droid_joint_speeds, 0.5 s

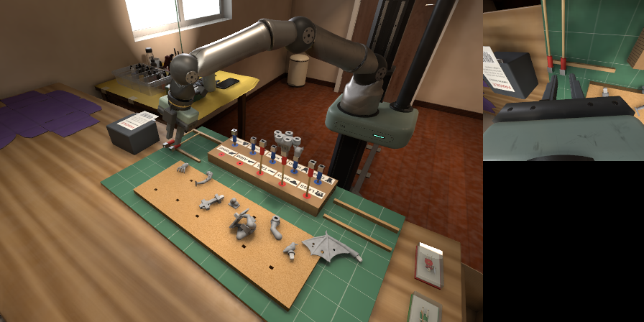R joints 32 62 11 42 -23 64 -23, 687 -405 69, 11 -29 -95, -3 96 -29, 23. Torso joints 448. Base. Camera 1122 138 491, -66 -44 -61, -56 83 0

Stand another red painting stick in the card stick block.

[0.00, 0.08, -0.01, -0.14, 0.05, 0.09, 0.09, 0.79, 0.000, 0.000, 0.000, 0.000]
